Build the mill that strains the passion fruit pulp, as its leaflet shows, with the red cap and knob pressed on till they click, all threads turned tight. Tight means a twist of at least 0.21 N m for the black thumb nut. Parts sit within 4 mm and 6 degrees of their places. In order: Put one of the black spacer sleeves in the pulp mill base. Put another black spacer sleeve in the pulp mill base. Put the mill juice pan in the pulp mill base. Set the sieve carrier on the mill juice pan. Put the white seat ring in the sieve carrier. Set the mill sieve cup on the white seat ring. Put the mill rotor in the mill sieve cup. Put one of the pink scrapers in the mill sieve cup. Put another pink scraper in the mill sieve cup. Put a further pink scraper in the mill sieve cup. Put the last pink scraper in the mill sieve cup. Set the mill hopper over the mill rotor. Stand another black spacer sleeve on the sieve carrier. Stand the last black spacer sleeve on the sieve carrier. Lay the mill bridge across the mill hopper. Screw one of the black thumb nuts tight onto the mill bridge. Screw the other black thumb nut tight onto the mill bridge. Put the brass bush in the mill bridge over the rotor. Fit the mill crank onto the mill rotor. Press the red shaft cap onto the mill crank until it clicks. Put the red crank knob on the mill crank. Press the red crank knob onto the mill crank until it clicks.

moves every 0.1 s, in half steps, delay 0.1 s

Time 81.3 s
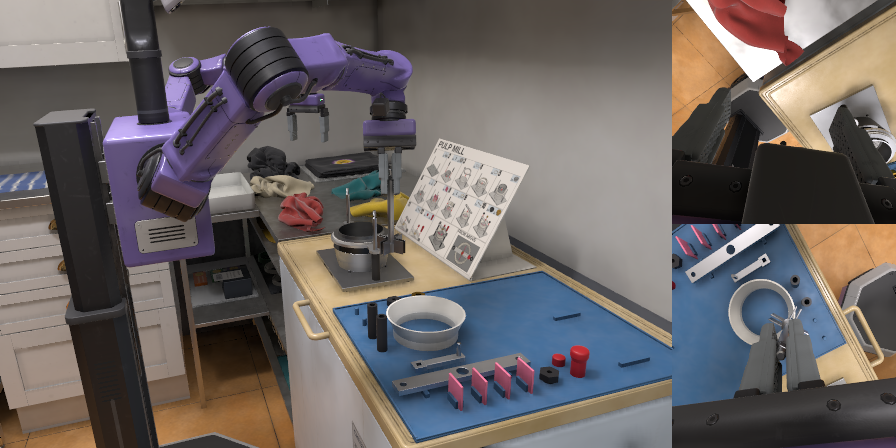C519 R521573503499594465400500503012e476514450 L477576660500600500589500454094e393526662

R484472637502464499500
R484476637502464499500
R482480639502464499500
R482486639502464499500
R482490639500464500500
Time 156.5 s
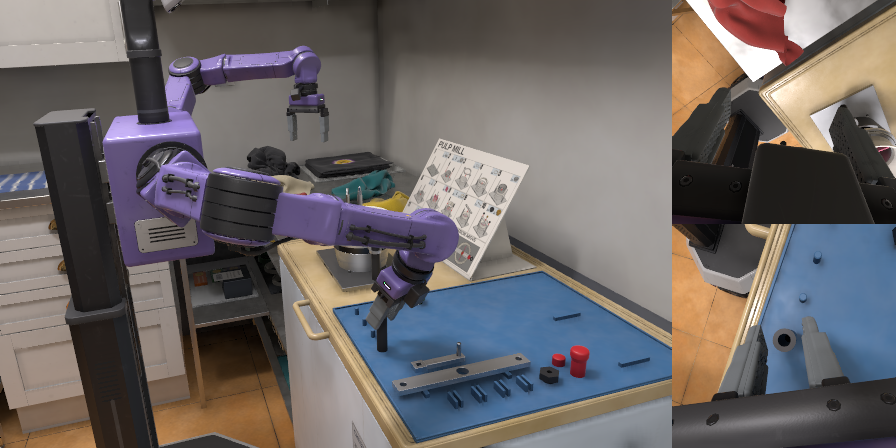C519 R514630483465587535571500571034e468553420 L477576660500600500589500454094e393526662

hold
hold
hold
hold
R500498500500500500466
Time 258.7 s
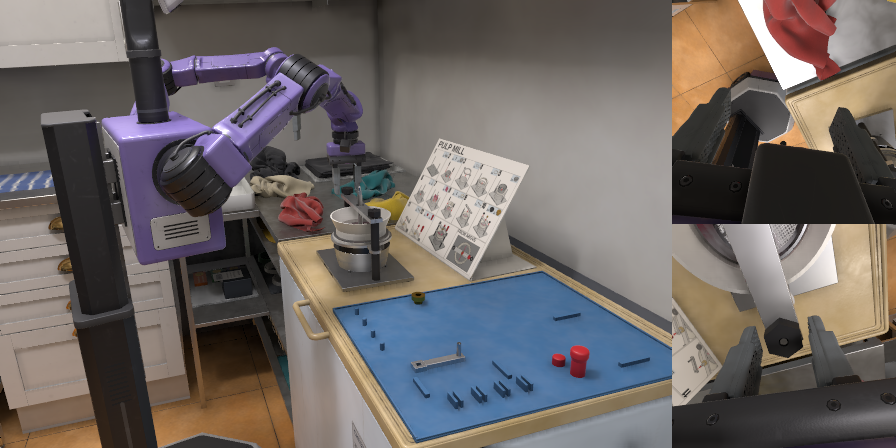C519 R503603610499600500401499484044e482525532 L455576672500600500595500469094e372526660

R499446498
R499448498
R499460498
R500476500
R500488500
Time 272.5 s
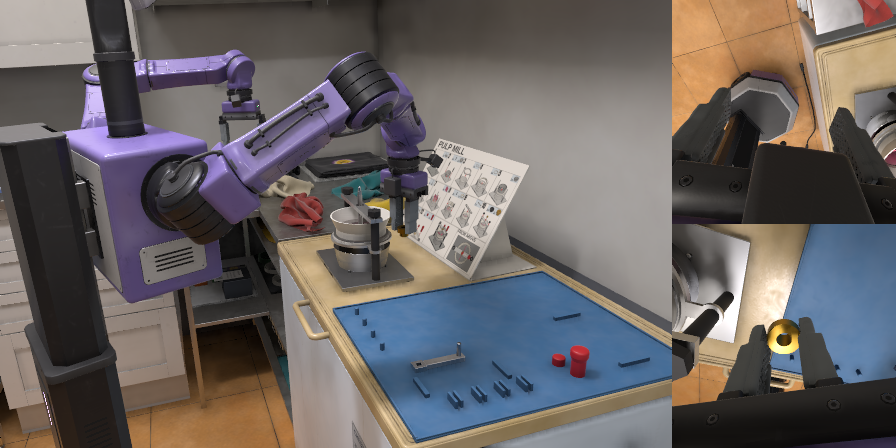C519 R532605541500600500570500428029e508523465 L433576638500600500599500486094e353526612

R472450554500452500500
R471454557500452500500
R470456559500454500500
R468460560500454500500
R468462562500454500500
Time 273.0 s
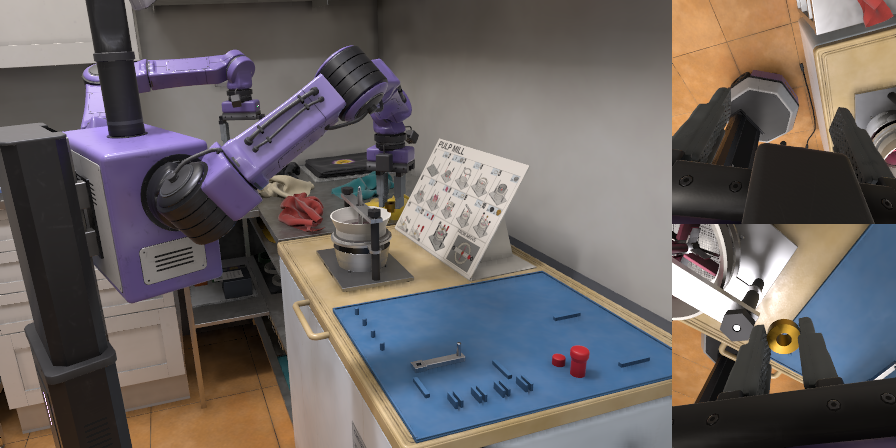C519 R526595553500600500590500456029e504521474 L433576638500600500599500486094e353526612

R466464562500452500500
R467466564500452500500
R465470565500452500500
R466476567500454500500
R466480567500454500500
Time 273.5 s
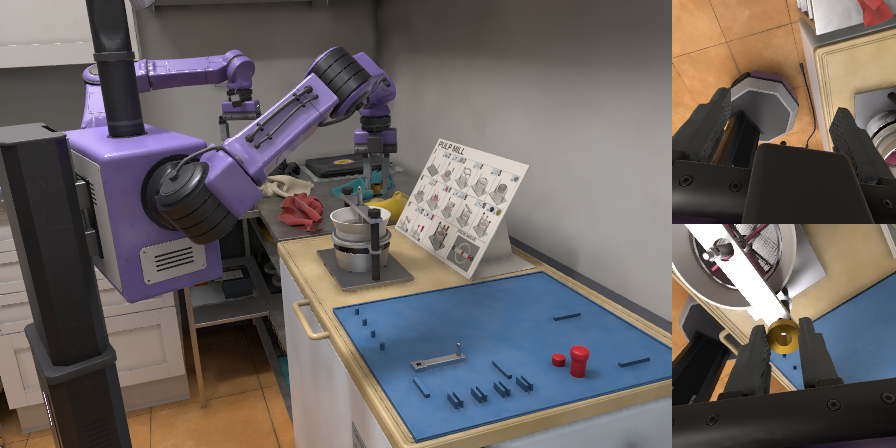C519 R519587566500600499599500490029e499522485 L433576638500600500599500486094e353526612

R465486565502456499500
R468494560502458499500
R476502546502466499500
R483508531501476502500
R493508515500486500500
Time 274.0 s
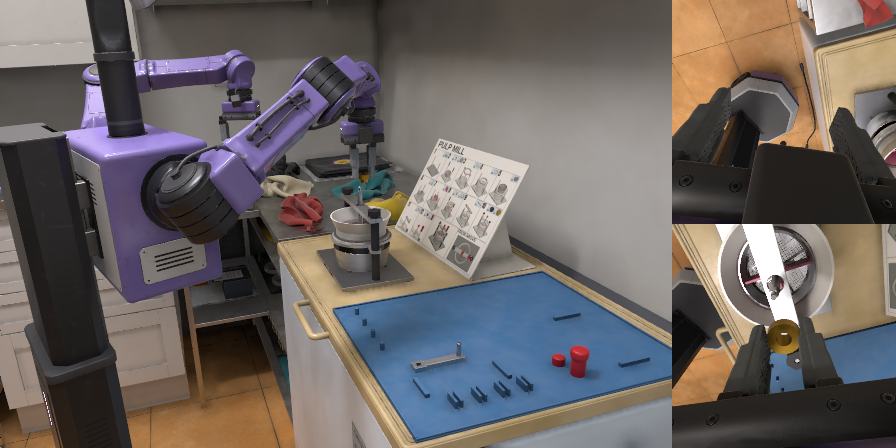C519 R512585579500600499597500522029e492527498 L433576638500600500599500486094e353526612

hold
hold
hold
hold
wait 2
R501500497
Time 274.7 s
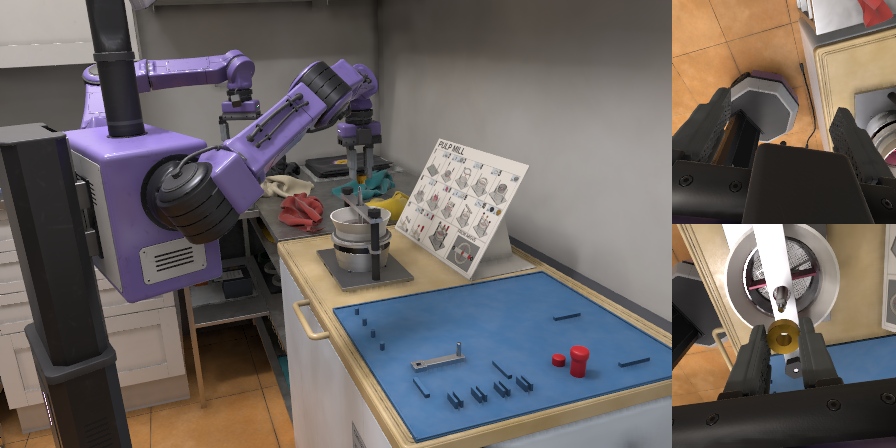C519 R511586581500600499596500527029e492528499 L433576638500600500599500486094e353526612

hold
hold
hold
R498510511
R495522521
R493530522
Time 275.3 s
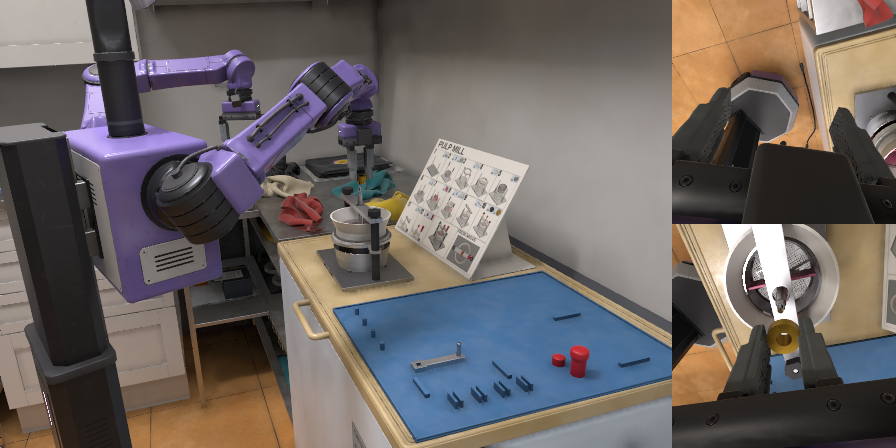C519 R511587581500600499596500527029e492528499 L433576638500600500599500486094e353526612

R495528516
R496524508
R499522503
R499522498
R500524500
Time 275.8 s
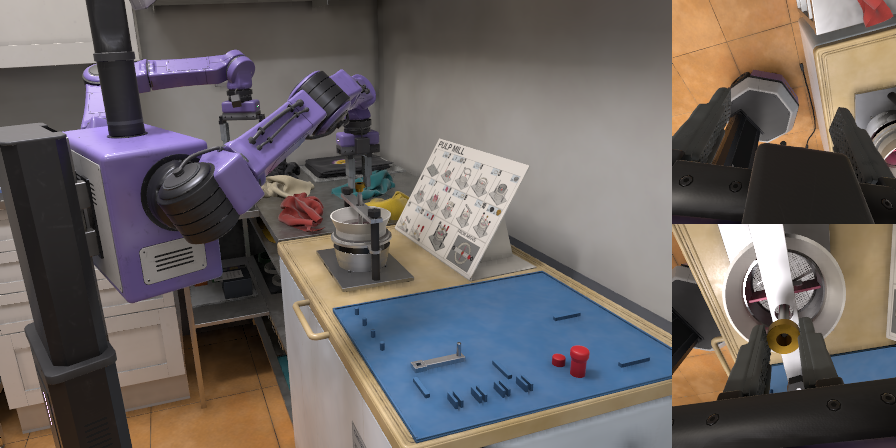C519 R510592584500600499596500527029e491532503 L433576638500600500599500486094e353526612

R500534500
R500542500
R500542500
R500534500e501508504
R500526500
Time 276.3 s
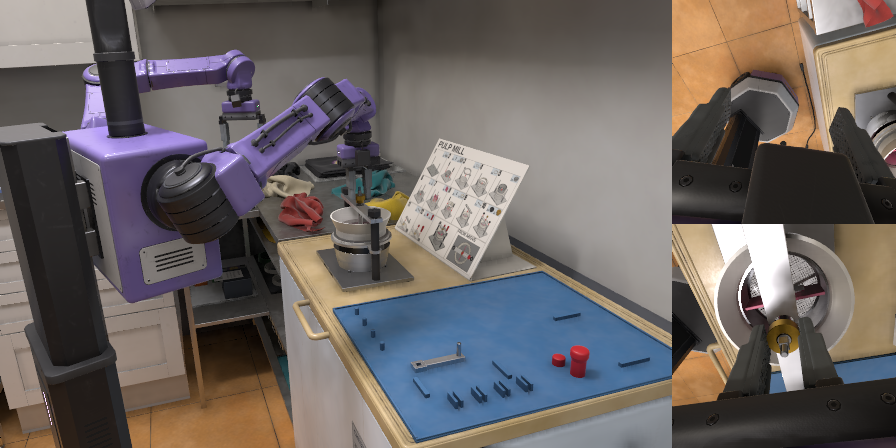C519 R510600584500600499596500527029e492535503 L433576638500600500599500486094e353526612

R500520500
R500514500
hold
hold
R499502498501500502514
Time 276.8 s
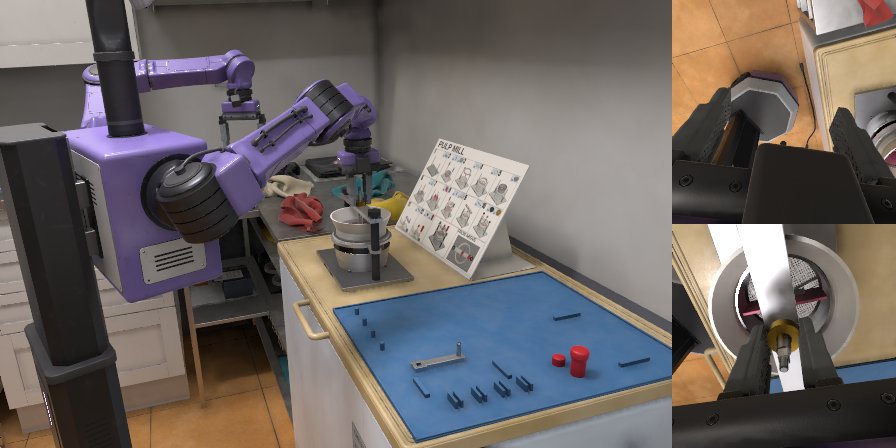C519 R510603584500600499596500527029e492536503 L433576638500600500599500486094e353526612

hold
hold
R500500500
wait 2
R500480500
R501460497500498500500
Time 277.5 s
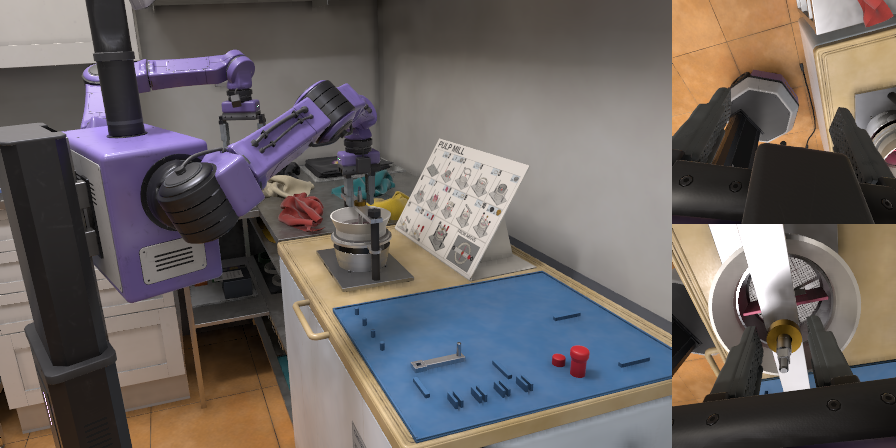C519 R510603584500600500596501527043e493536503 L433576638500600500599500486094e353526612

R504446486500492500500
R507446466499484498500
R515458433500472500500
R522470406500464500500
R527484383500458500500
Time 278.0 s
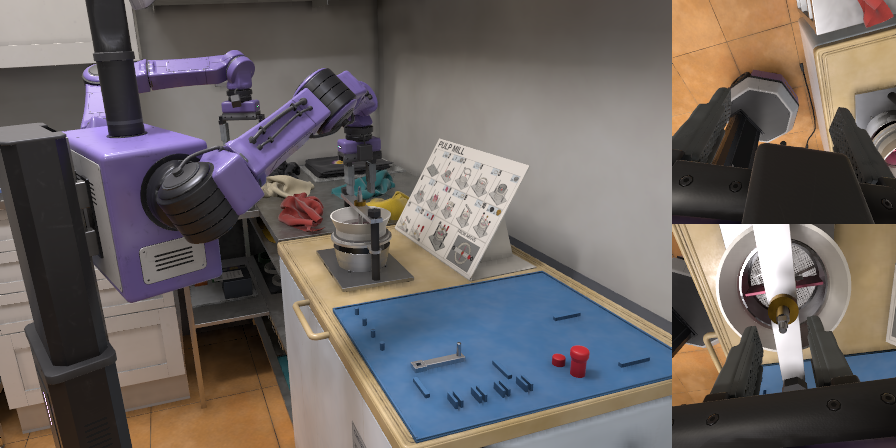C519 R511595579500600500594500534043e494529498 L433576638500600500599500486094e353526612

R527496370500454500500
R528506366498454501500
R528514366498452501500
R528520366498454501500e527486376
R528524366498452501500e519494377
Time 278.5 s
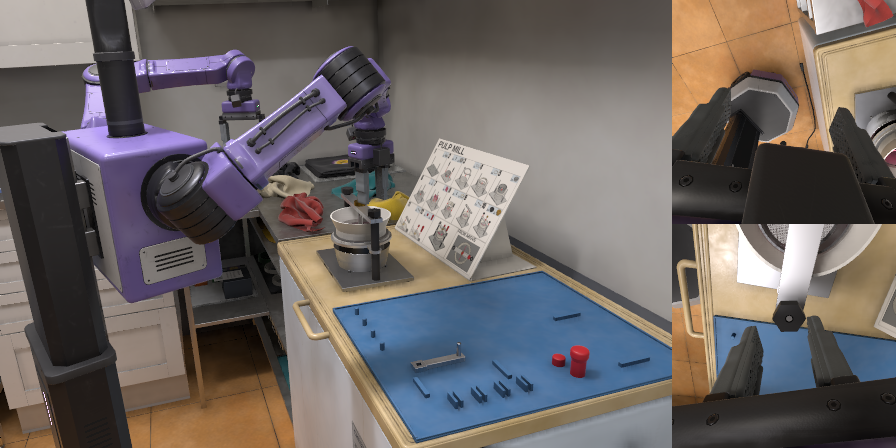C519 R517594554501600500578499562043e505521472 L433576638500600500599500486094e353526613

R528528366499454503500e513502379
R528530368499452503500
R528534368498454501500
R529536369498452501500
R529540369498454501500
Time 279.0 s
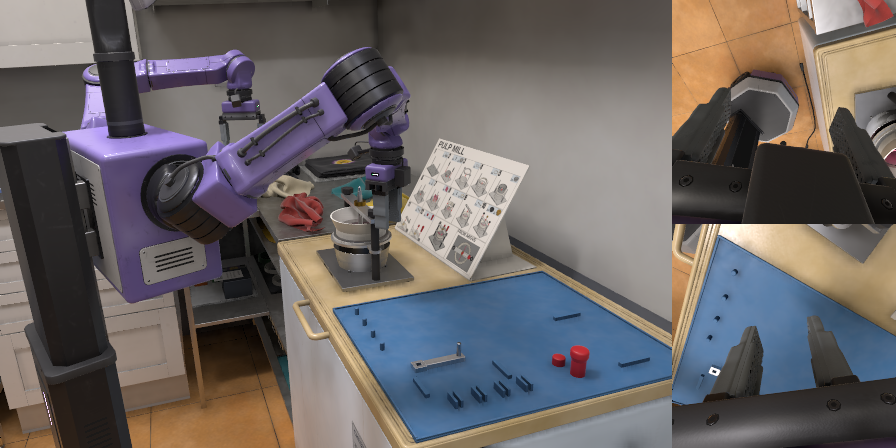C519 R523599526500600501553499585043e508522446 L433576638500600500599500486094e353526612

R527542370498454501500
R528544372498454501500
R526548373498452501500
R527552374498452501500
R525558375497452499500
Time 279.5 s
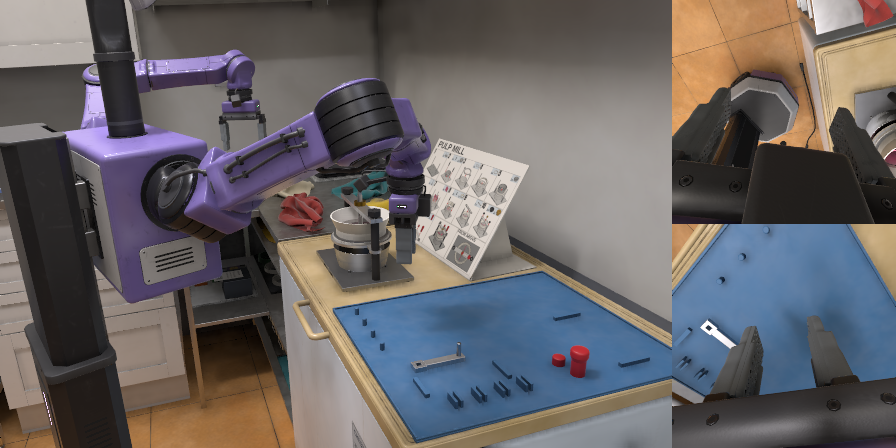C519 R530608500500600501522499597043e505531422 L433576638500600500599500486094e353526612

R524564380497454499500e462594401
R523570384497454499500e455644401
R520578400498454501500e454696421
R516584416498456501500e449688445
R511578439496466501500e460622471
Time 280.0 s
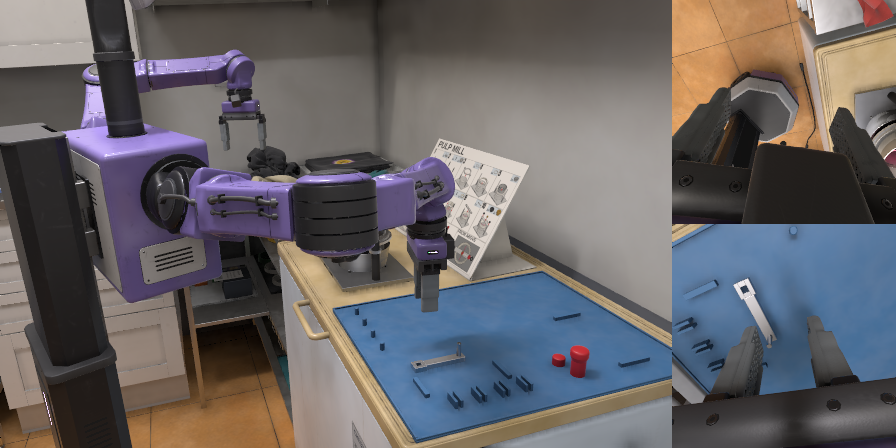C519 R535620475501600502488498599043e497555400 L433576638500600500599500486094e353526613

R504562456496476499500e473548484
R501538478e489510493
hold
hold
R501502497
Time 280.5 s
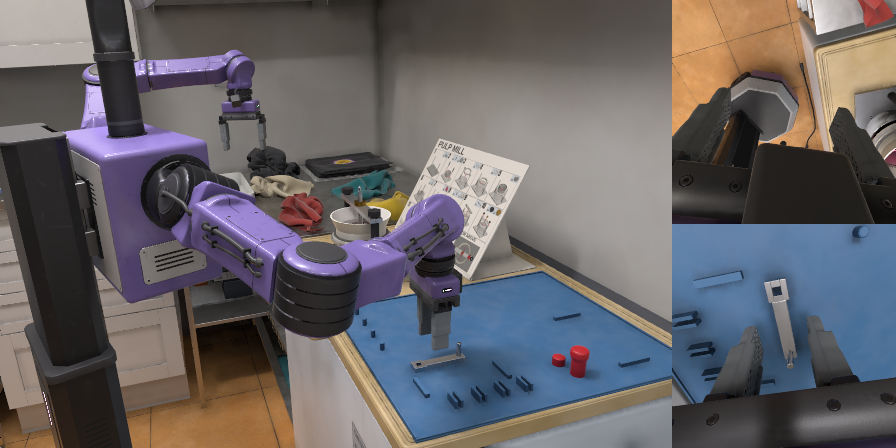C519 R536632467500600501471499596043e491571396 L433576638500600500599500486094e353526612

hold
hold
R499514498500500500492
R499530498e508480504
R499546498e513470506
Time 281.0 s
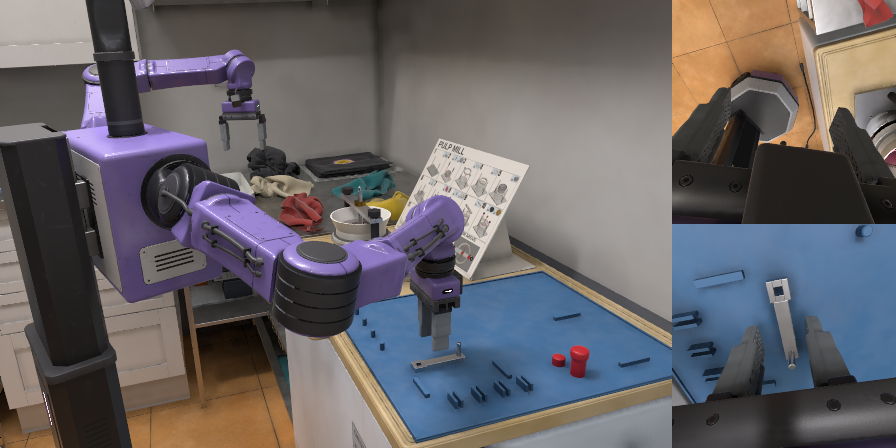C519 R537632467501600500471500596035e491571396 L433576638500600500599500486094e353526612

R502552499498500501500e516464509
R502550499
R502542499
R500526500
hold
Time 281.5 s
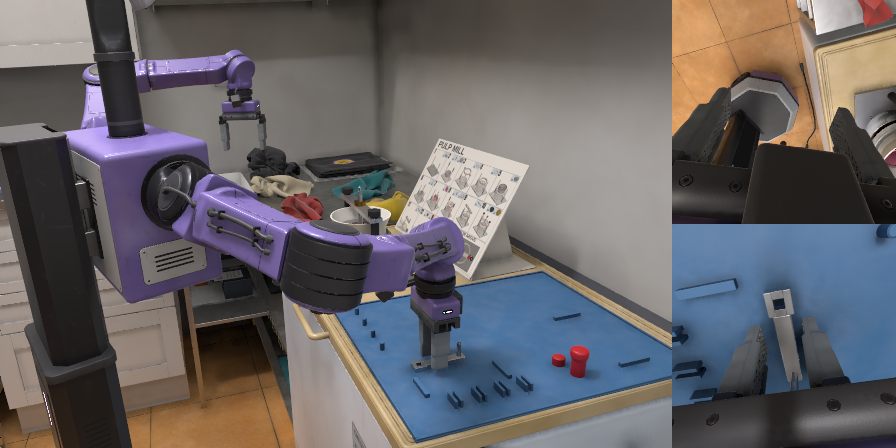C519 R537642467500600499471501596035e495564398 L433576638500600500599500486094e353526612

hold
hold
R500500500500500500466
hold
hold
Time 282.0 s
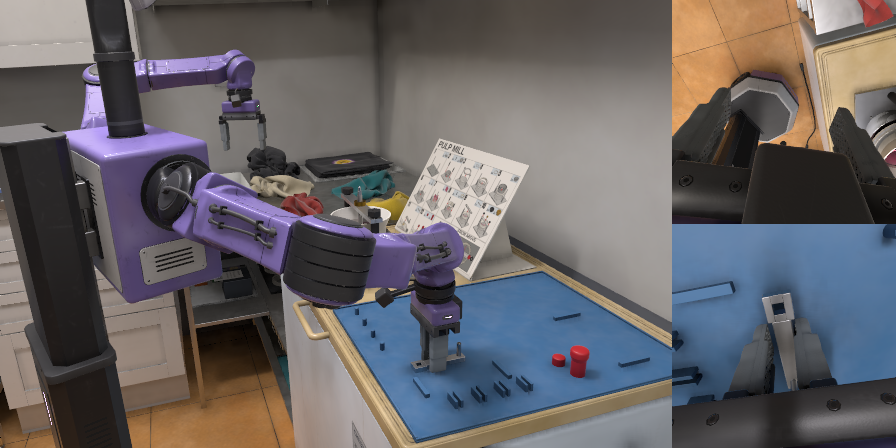C519 R537644467500600500471500596016e495563399 L433576638500600500599500486094e353526612

hold
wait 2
R500478500501504502500
R499454503500508500500
R496422514500520500500
R493400528500532500500
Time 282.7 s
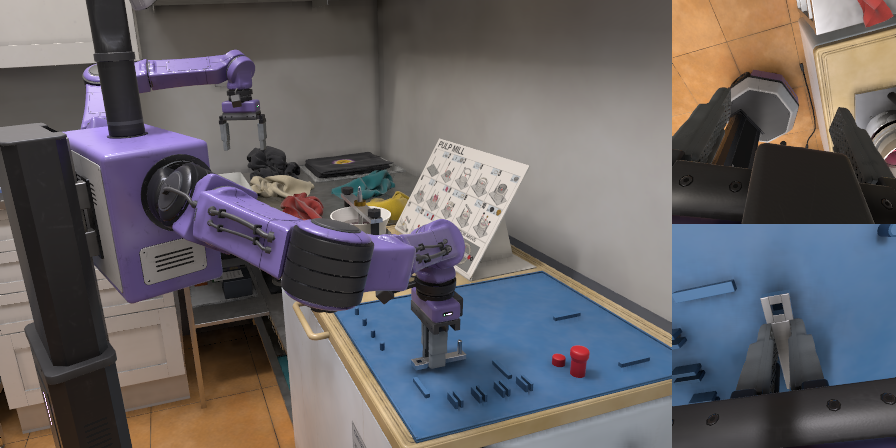C519 R537641467500600500473500596015e494565398 L433576638500600500599500486094e353526612

R489388548500542500500
R487388566500546500500
R483396584500548500500e544384553
R478406596501548502500e545384569
R476416608501548502500e543394582
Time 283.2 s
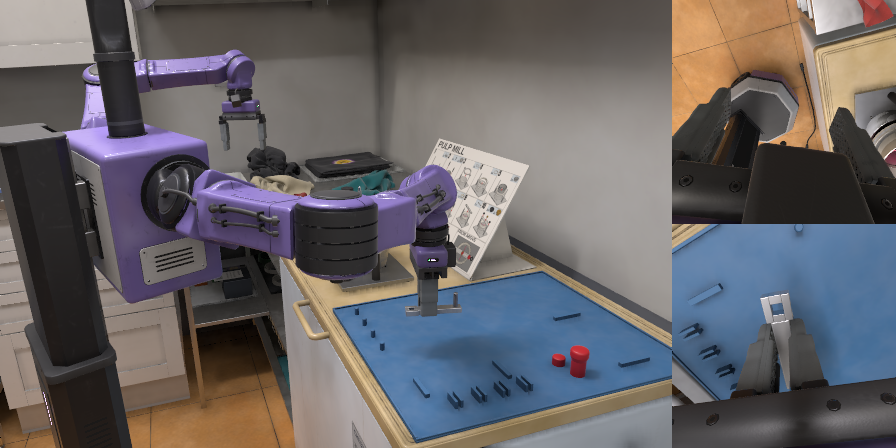C519 R535620477500600500501500600015e498554402 L433576638500600500599500486094e353526612

R476424614503548501500
R473432619502548499500
R473438624502548499500
R472444626503548501500
R472448628503546501500
